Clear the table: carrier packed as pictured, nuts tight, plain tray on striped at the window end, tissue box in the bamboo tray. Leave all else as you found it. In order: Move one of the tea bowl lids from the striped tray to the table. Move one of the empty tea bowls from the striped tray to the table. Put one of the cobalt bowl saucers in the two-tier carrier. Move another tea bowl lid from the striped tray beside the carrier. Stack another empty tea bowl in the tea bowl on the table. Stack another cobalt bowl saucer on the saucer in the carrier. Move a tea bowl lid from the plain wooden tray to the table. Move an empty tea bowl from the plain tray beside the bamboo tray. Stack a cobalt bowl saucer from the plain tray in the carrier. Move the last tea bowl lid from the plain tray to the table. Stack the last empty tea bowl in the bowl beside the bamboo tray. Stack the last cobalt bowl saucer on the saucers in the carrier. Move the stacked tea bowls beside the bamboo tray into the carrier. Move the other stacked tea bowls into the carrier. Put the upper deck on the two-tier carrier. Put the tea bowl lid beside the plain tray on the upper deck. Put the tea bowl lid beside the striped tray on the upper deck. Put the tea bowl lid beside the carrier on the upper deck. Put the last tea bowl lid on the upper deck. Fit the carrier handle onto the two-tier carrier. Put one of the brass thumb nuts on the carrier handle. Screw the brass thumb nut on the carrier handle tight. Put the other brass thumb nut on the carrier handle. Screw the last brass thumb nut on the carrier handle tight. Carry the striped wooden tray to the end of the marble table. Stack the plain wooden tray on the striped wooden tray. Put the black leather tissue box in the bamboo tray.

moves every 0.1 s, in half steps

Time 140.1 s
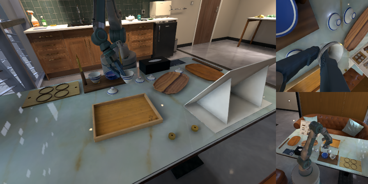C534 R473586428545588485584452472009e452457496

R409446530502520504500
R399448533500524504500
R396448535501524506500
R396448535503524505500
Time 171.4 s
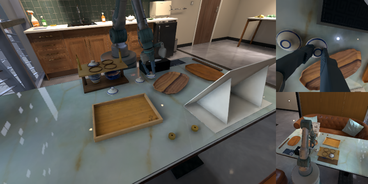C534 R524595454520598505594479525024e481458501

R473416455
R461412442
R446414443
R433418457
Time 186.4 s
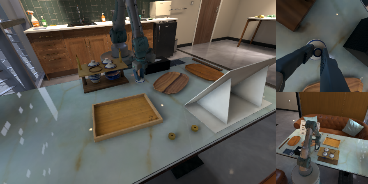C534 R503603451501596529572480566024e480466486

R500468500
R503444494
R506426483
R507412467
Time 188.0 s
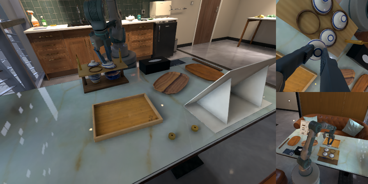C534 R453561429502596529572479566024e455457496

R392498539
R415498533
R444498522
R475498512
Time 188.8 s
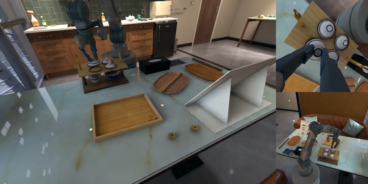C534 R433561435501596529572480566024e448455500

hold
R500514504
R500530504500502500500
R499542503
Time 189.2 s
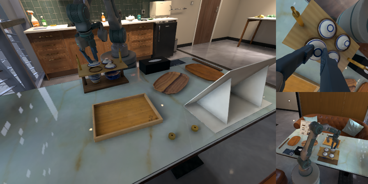C534 R433564436501596529572479566024e448456499

R499544503
R499534503500500500500
R501518502500500500514
hold
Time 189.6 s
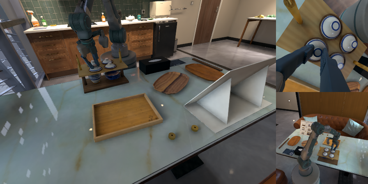C534 R433572435501596530572479566024e447458495

hold
R499498503
hold
hold
hold
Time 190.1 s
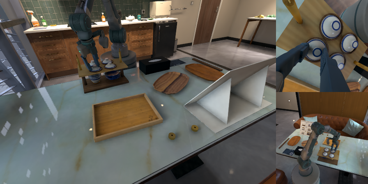C534 R433572435501596529572479566038e447458495

R502482504
R506464503500500500506
R528446496499502498500
R553436484497504499500
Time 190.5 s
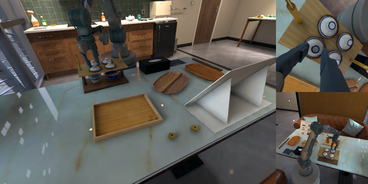C534 R436566435502596529573479565039e449456497

R579434473497504499500
R596440467498506496500
R603452475498506496500
R606464489498506496500
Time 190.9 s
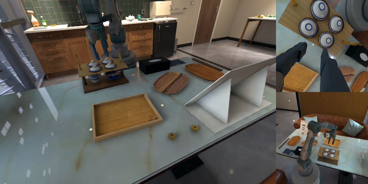C534 R455554429503596527575480563044e455455499

R609480511496506497500
R610496529496506497500
R610512546497506495500
R609522556497506495500
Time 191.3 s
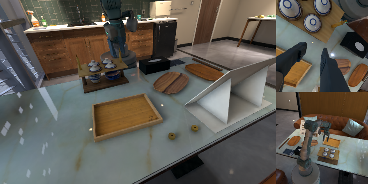C534 R478552433505597525577480560044e462453504

R609526561498506496500
R610526563498506496500
R612526562498506496500
R610528563498506496500
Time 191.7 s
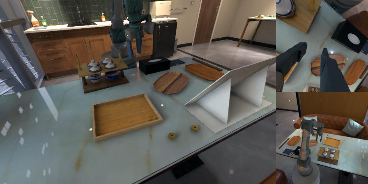C534 R502558445507597523580481557044e468452510

R610528563498506496500
R610526563497506495500
R610526563497504495500
R610528563498504496500
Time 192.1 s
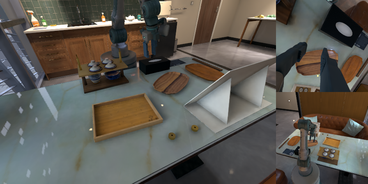C534 R526564458509597520581481555044e476452513

R610528563498506496500
R609528561498506496500
R609528561498506496500
R611528560498506496500
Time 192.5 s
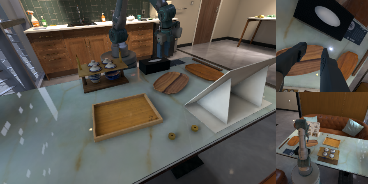C534 R550570470511598518583481552044e486454514

R611526560497506495500
R609528561497506495500
R608528559498506496500
R610528558498504496500
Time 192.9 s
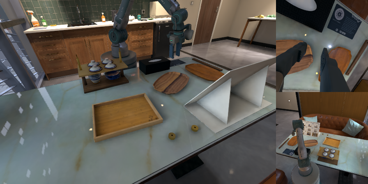C534 R574576483513598516585481549044e500459515

R610528558498504496500
R609528561495506496500
R609528561495506496500
R608526559498506496500
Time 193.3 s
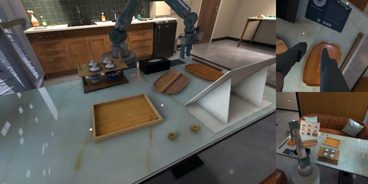C534 R598583495514598512587482546044e515468519

R609528556498506496500
R610528558498506496500
R608528559498504496500
R609528556497504495500
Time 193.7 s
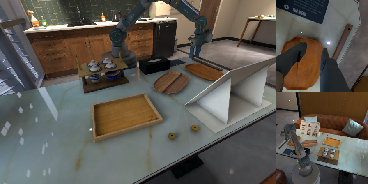C534 R622589508515598510588482543044e531481523

R607528557497506495500
R601526554498506496500
R578520542498504496500
R551512527
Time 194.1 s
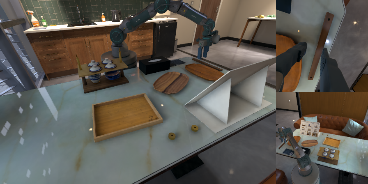C534 R643594519516598508590482540044e544497529

R523504512
hold
hold
hold
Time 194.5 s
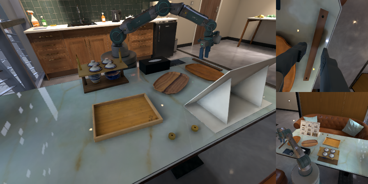C534 R646595520517598508590481540044e546500530

hold
hold
R497496499
R496496497
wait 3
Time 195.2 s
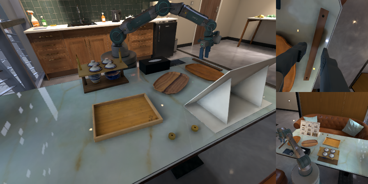C534 R646595520518598508590481540044e546500529

R496510502
R496524502
R496538502
R496540502
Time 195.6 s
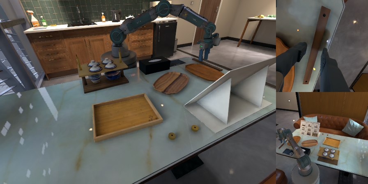C534 R646600520517598508590481540044e547502529

R494536501
R493524499
R495512498
R495506498
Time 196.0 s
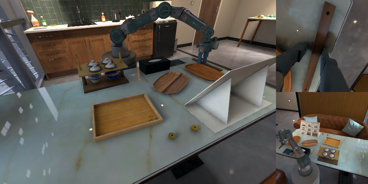C534 R645606520518598508590481540044e548504529

hold
R497506499500500500460
R497504499500500500460
R497504499502500499460
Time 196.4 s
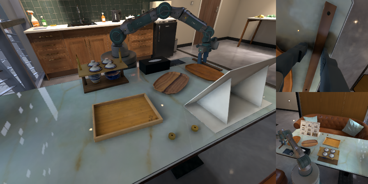C534 R645607520517598507590482540033e548505529

R498502501502500499467
hold
hold
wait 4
R496490502
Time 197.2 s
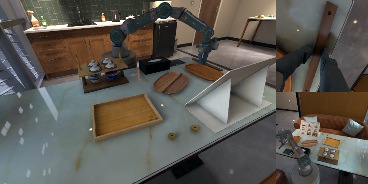C534 R645607520517598508590481540025e548505529

R496478500
R492458498
R483442494499502498500
R459438484499506498500
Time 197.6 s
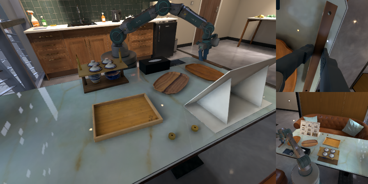C534 R643598519518598507590481539025e545500529

R432440472500510500500
R410444461501514502500
R398446456501516502500
R392448454499518503500
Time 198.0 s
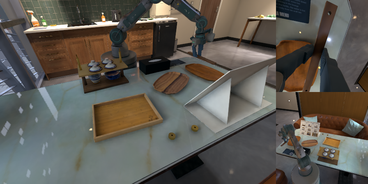C534 R624587511519598506594480529025e532481527

R391448453499518503500
R391450453499516503500
R391452453499518503500
R390454454499520503500
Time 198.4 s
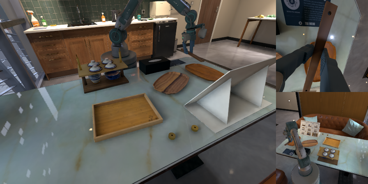C534 R601577501519598503597480516025e513465525

R388456455499520503500
R388458455499520503500
R387462453499522503500
R385464454499524503500
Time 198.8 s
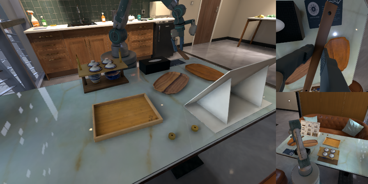C534 R577569491520598500598480500025e495454526

R385466454499524503500
R384468455499524503500
R384472455499526503500
R384472455498526501500
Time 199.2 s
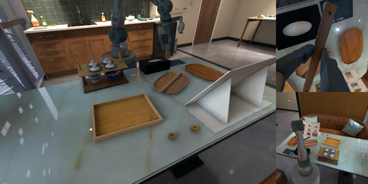C534 R552563482519598497596480482025e476448529

R384470455498526501500
R384470455499526503500
R384472455500528504500
R385472454499528503500
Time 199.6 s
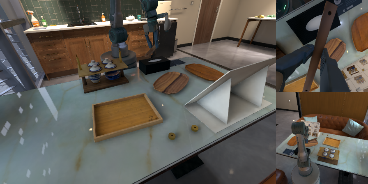C534 R527557473519598494591480463025e462446537

R384470456499526503500
R384470456499526503500
R384472455497526504500
R384472455497526504500
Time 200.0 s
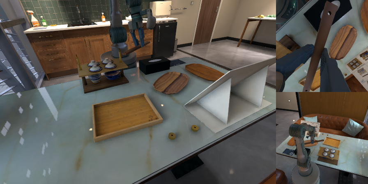C534 R502552463517598490582480447025e455445545

R384470455500528504500
R384472455500528504500
R384476452499528503500
R384484452499532503500
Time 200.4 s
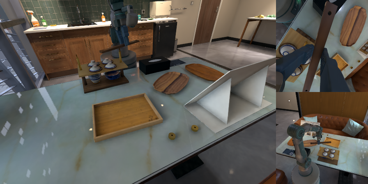C534 R478547454515598487569480431025e455445549

R383494450499538503500
R385504449500542504500
R391510453500542504500
R416512464497534504500
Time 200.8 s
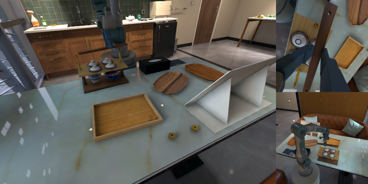C534 R455548444510598484546481413025e456445541

R444506476497524504500
R471500489499512503500
hold
hold
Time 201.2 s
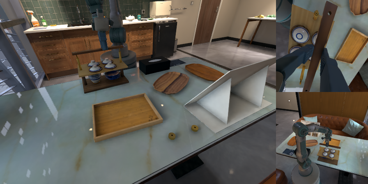C534 R449549442508598483540481410025e455445538

hold
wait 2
R502498504
hold
hold
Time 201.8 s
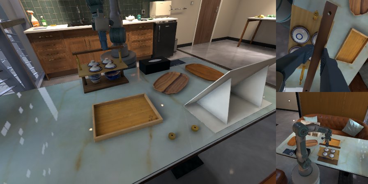C534 R450549442508598483540481410025e456445538

hold
R498498508
R494498515
R490500524498502501500
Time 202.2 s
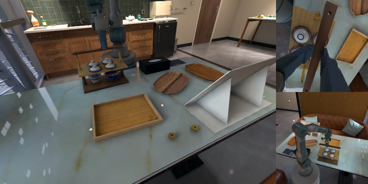C534 R449549443508598483540481410025e456445539

R487502530499502503500
R488506527
R492510518
R498512508
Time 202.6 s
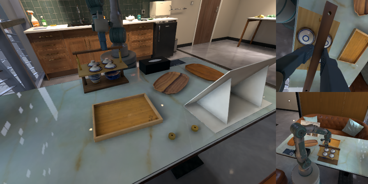C534 R447552448507598482539481410025e456445543

R500514504
R499518503
R499520503
R499518503
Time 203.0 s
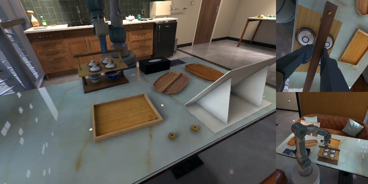C534 R447556448507598483539481410025e456445541

R499510503
R499504503
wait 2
R499502503500500500515
hold
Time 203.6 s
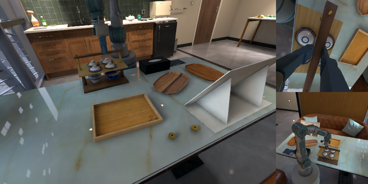C534 R447557448507598482539481410025e456445540

hold
hold
hold
hold
R501490502
